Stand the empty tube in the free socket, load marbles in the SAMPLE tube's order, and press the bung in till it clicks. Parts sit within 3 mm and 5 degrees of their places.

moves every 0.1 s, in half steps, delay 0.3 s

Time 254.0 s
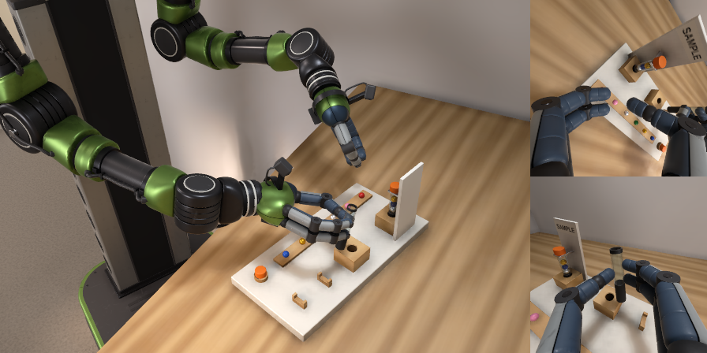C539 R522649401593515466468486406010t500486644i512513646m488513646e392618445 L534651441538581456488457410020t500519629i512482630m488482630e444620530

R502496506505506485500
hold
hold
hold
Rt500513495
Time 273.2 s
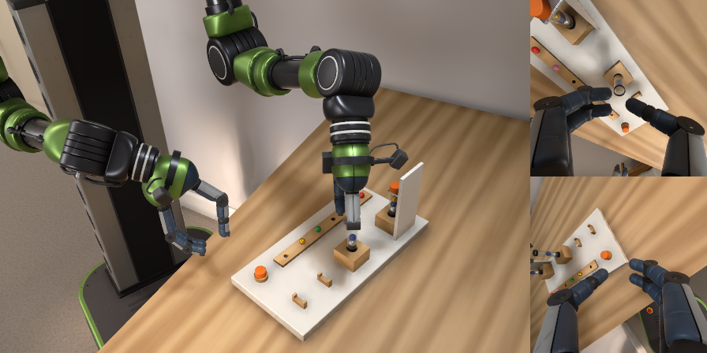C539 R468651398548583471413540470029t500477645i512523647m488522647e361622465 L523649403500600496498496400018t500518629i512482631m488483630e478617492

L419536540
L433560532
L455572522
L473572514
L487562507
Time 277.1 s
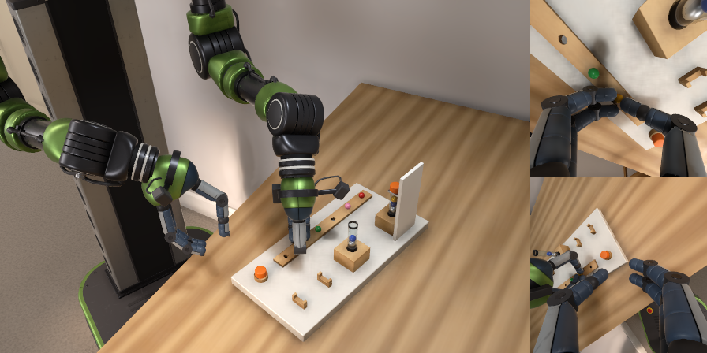C539 R468651398548583471413540470029t500477645i512523647m488522647e361622465 L505672412500600496498496400002t500510628i512489630m488494630e466622508

L513442495
L522424490i500503498
L531410485
L538408482
L550424478
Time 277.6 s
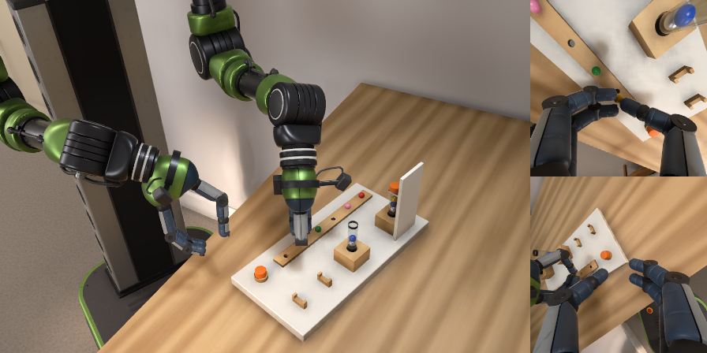C539 R468651398548583471413540470029t500477645i512523647m488522647e361622465 L506666411500600497498497400002t500510628i512489631m488494630e467622507

L560444472
L568468470
L568486470t500499500
L555502474
L536512483
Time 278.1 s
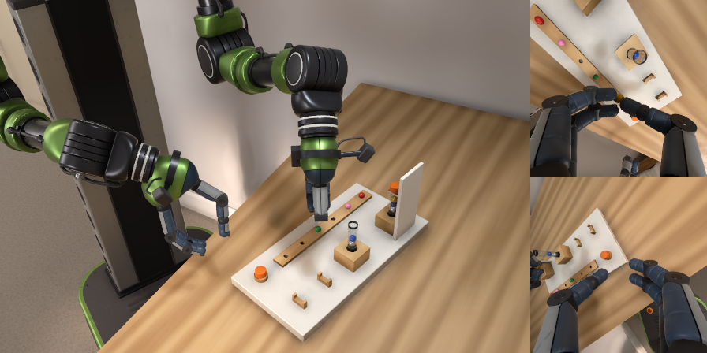C539 R468651398548583471413540470029t500477645i512523647m488522647e361622465 L514649407500600496498496400002t500510628i512489630m488494630e473620498

L518520491
L508522497
L501516502
hold
hold
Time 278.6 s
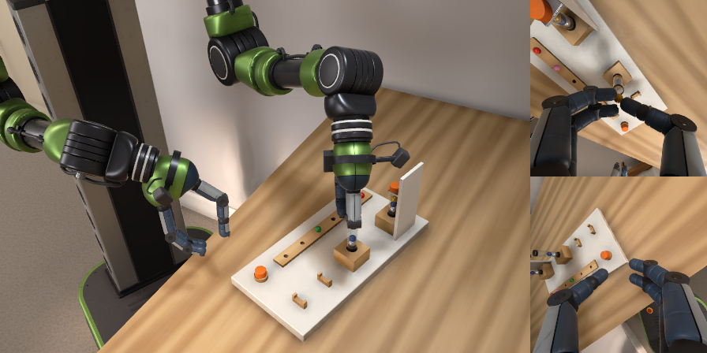C539 R468651398548583471413540470029t500477645i512523647m488522647e361622465 L525649402500600497498497400002t500511628i512489630m488494630e479617491

hold
hold
Lt500499500i500502499
L498496501t500499500i500501500
Lt500502500i500498500m500498500
L500494500t500503500i500497500m500497500
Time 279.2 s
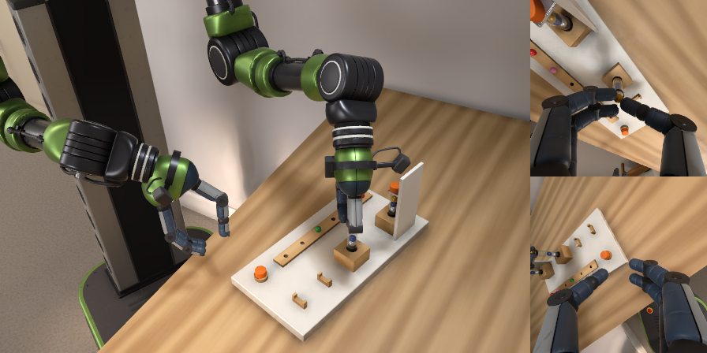C539 R468651398548583471413540470029t500477645i512523647m488522647e361622465 L525652402500600497498497400002t500511628i512489630m488494630e479617491

Lt500505500i500496500m500495500
L499492503t500506500i500494500m500491500
L498486505m500492501
R500500500501500502500 L496480512497500499500t500503501m500494501
R508500499505500509500 L491480533494500494500t500502501
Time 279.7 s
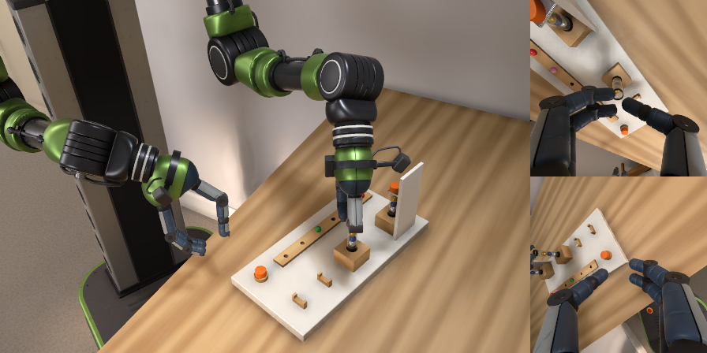C539 R468651398548583471413540470029t500477645i512523647m488522647e361622465 L525651402500600497498497400009t500514629i512486631m488490629e479617491

R520502497510500518500 L487484558488500489500
R534504494518500526500 L483490589481500483500m500499500
R542506492520500533500 L485494607476500479500
R547506490523500536500 L498502613472500474500
R547506490524500538500 L515508607468500471500
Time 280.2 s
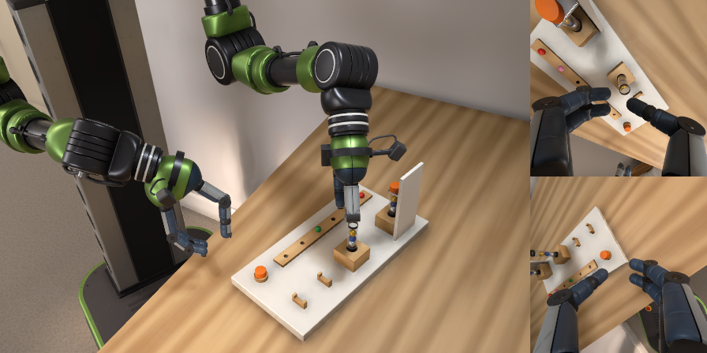C539 R469652398545585473412537471029t500477645i512523647m488522647e363622463 L524648406503600493498494400019t500519630i512482631m488483630e477618496

R549508489525500540500 L530514597468500469500
R550512486525500540500 L542516587468500469500
R550522486522500537500 L545516578470500470500
R549532489520500531500 L541516568471498472500
R540540492512500521500 L531514553477498478500
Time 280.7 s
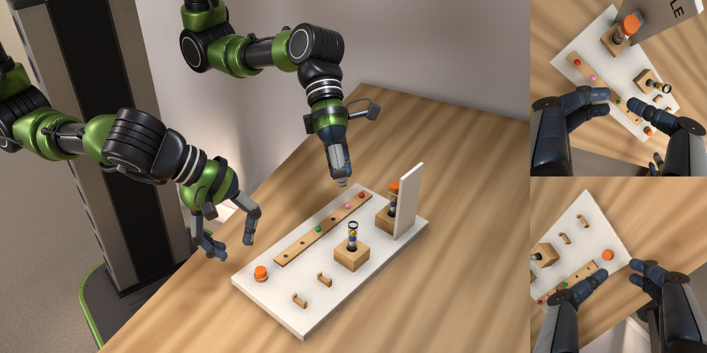C539 R478654396521597488405518475029t500477645i512523647m488522647e382621449 L525648427520594474495474404020t500519630i512482631m488482630e459623521

R528538496 L520510538484498485500
R514528497501500504500 L510504522
L504500511496500495500
hold
L498498501
